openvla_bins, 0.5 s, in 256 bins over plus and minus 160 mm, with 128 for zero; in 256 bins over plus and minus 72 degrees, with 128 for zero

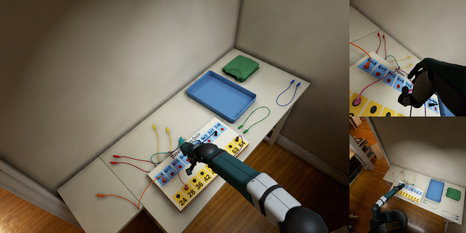R 62 192 1021, 8 61 79, -55 -64 54, 14, tips 17 26 106, 17 68 108, 6 44 74. Base. Camera 1098, -8 -61 -79

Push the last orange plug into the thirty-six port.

127 128 128 128 128 128 39 128 128 128 128 128 128 128 128 128 209 138 155
